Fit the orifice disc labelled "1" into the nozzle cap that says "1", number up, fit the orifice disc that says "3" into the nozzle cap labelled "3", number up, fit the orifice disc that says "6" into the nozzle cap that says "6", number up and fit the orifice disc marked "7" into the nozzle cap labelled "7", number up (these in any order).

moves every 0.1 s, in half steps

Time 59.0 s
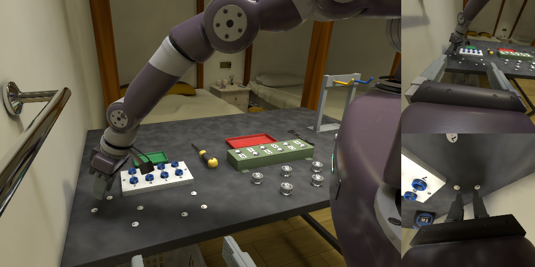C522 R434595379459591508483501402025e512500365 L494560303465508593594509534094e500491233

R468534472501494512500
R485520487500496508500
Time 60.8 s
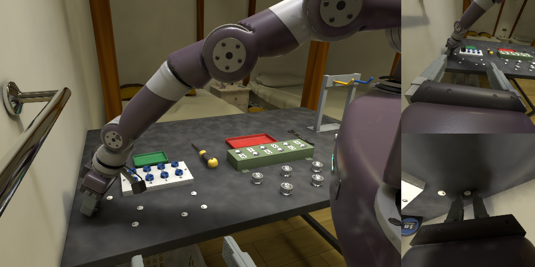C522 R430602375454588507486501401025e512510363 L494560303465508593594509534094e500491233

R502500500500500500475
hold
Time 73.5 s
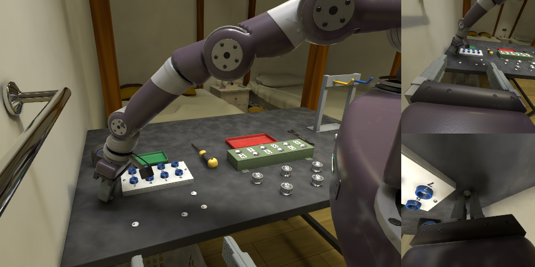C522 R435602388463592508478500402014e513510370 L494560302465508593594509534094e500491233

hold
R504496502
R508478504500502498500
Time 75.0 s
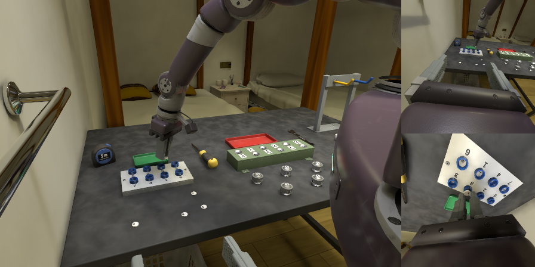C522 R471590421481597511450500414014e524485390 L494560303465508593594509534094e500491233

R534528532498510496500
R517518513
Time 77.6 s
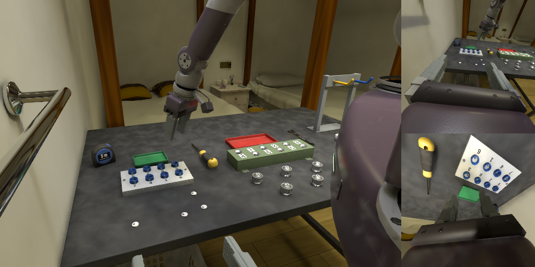C522 R479572424474595517445500416050e533466389 L494560303465508593594509534094e500491233

hold
hold
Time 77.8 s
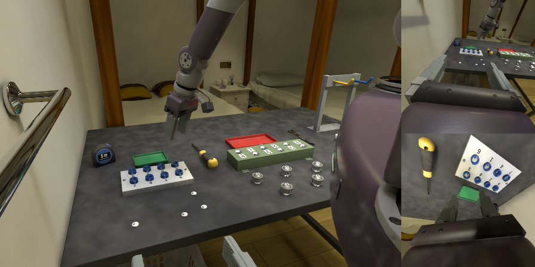C522 R479572424474595517445500416050e533466389 L494560303465508593594509534094e500491233

hold
hold
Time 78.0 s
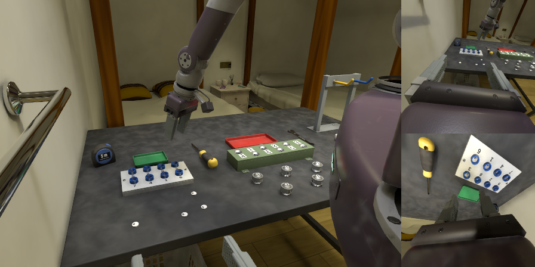C522 R479572424474595517445500416050e533466389 L494560303465508593594509534094e500491233

hold
hold
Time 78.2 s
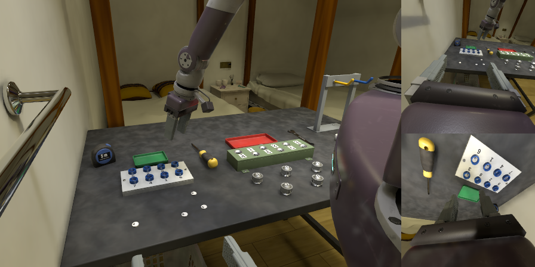C522 R479572424474595517445500416050e533466389 L494560303465508593594509534094e500491233

hold
hold
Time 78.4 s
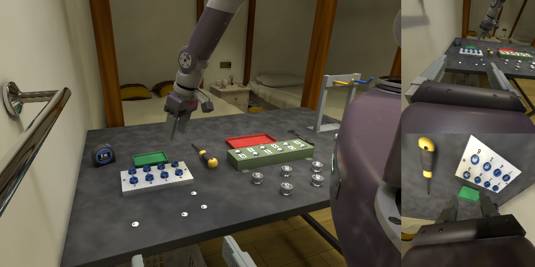C522 R479572424474595517445500416050e533466389 L494560303465508593594509534094e500491233

hold
hold
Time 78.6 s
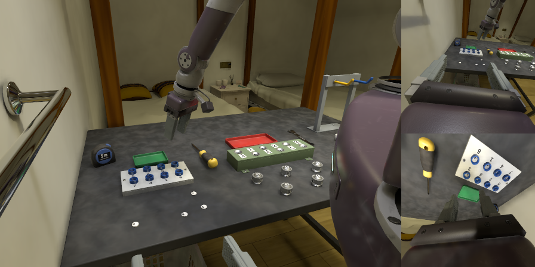C522 R479572424474595517445500416050e533466389 L494560303465508593594509534094e500491233

hold
hold
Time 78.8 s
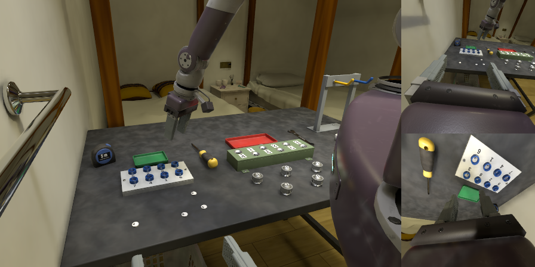C522 R479572424474595517445500416050e533466389 L494560303465508593594509534094e500491233

done
